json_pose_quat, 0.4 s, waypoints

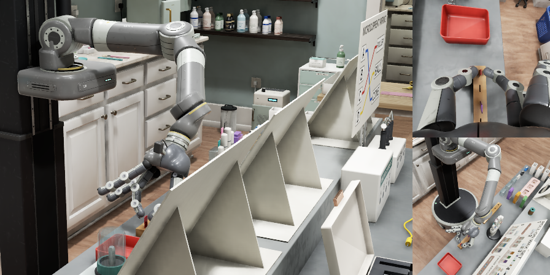R 639 -413 908, -7 -62 -78, -99 -2 11, 10, tips 0 -19 175, 30 120 161, 0 14 177, -30 123 158. Camera 1470 -1715 1536, -44 85 -27, 88 47 2
{"arm": {"position": [0.639, -0.413, 0.908], "rotation": [0.266, 0.686, -0.648, 0.197], "gripper": 0.010, "thumb": [0.000, -0.019, 0.175], "index": [0.030, 0.120, 0.161], "middle": [0.000, 0.014, 0.177], "ring": [-0.030, 0.123, 0.158]}}

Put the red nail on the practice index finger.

{"arm": {"position": [0.639, -0.413, 0.903], "rotation": [0.265, 0.686, -0.648, 0.198], "gripper": 0.000, "thumb": [0.000, -0.012, 0.173], "index": [0.030, 0.122, 0.159], "middle": [0.000, 0.005, 0.173], "ring": [-0.030, 0.120, 0.161]}}
